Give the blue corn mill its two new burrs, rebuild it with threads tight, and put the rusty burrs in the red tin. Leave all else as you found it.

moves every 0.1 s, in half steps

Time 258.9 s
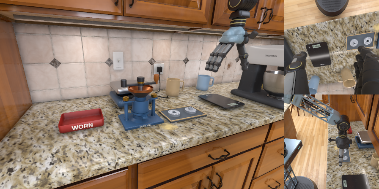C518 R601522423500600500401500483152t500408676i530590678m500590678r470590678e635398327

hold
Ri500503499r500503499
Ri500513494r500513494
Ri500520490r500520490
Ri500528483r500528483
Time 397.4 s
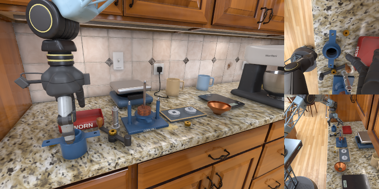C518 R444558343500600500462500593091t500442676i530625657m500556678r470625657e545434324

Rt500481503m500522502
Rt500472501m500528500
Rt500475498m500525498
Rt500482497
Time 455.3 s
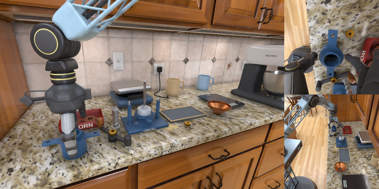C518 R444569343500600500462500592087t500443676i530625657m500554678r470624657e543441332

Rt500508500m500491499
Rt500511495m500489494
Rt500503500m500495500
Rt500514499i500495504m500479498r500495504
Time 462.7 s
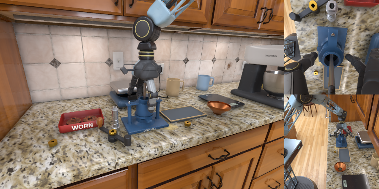C518 R500556389500600500462500592089t500442676i530621661m500555678r470625657e583418346

R500488500
R500474500
R500460500i500501499
R500452500
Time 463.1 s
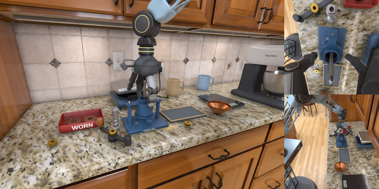C518 R500551389500600500462500592089t500442676i530625656m500555678r470624657e584416344

R502452499
R500470500
R500488500
hold
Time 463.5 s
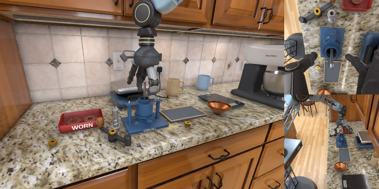C518 R500545388500600500462500592089t500442676i530625657m500555678r470624657e586414342

hold
R518494498500508500500t500501500m500499500
R537490498500520500500t500505500m500495500
R556486496500534500500t500508500m500492500
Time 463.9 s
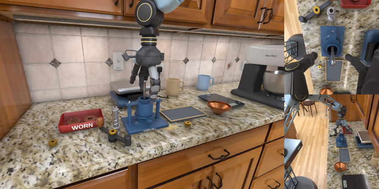C518 R503544388500600500468500595087t500443676i530625657m500554678r470624657e588412340

R568488494500546500500t500511496m500489495
R578490493500558500500t500511491m500488489e539468464
R584494493500566500500t500511487m500489485
R584502493500568500500t500511485m500490487
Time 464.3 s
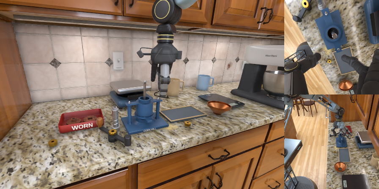C518 R519542387500600501508499600059t500456669i530625657m500539668r470624657e596405332

R578510493497570499500t500511489m500491492
R572520495497570499500m500496496
R570530496499570498500m500497499
R563540494500568500500t500501504i500499501m500495498
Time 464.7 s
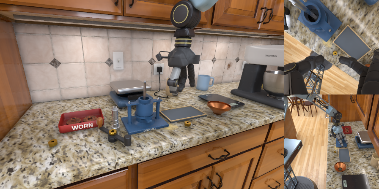C518 R535546386500600500556500583040t500468657i530625657m500531660r470624657e600402326

R555550494500568500500t500500507i500495504m500485494r500497502
R547564497500570500500t500494504i500499500m500499500r500500499
R539572498499568498500t500499498i500501499r500501499
R527574498499562498500t500504495i500503498m500504502
